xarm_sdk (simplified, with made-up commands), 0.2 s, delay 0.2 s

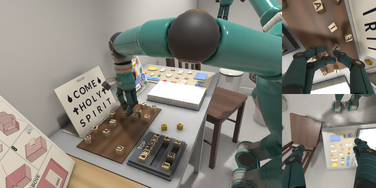R 328 -216 1043, 0 0 -100, 0 100 0, 126, tips 0 -75 146, 12 74 147, -12 74 147. L 543 333 837, -1 0 -100, 90 -44 -1, 7, tips 0 19 145, 12 -20 146, -12 11 130. Base. Camera 195 842 1223, 43 -77 -47, -88 -47 -4
right.set_servo_cartesian([327.6, -216.0, 1043.4, -179.9, 0.1, 180.0])
right.set_gripper_position(850)
right.move_thumb(0.0, -74.9, 145.6)
right.move_index(11.5, 73.6, 146.7)
right.move_middle(-11.5, 73.6, 146.7)
left.set_servo_cartesian([542.8, 332.7, 836.7, -179.3, 0.2, 64.0])
left.set_gripper_position(46)
left.move_thumb(0.0, 19.4, 145.3)
left.move_index(11.5, -19.6, 146.4)
left.move_middle(-11.5, 10.7, 129.8)
base.move(0.0, 0.0, 0.0)

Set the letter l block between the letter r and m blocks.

right.set_servo_cartesian([327.8, -215.8, 1043.1, -179.9, 0.1, 180.0])
left.set_servo_cartesian([561.1, 319.8, 833.4, -180.1, 0.1, 57.0])
left.set_gripper_position(47)
left.move_thumb(0.0, 19.7, 145.4)
left.move_index(11.5, -19.7, 146.3)
left.move_middle(-11.5, 10.9, 129.8)
base.move(-0.1, -0.1, 0.0)
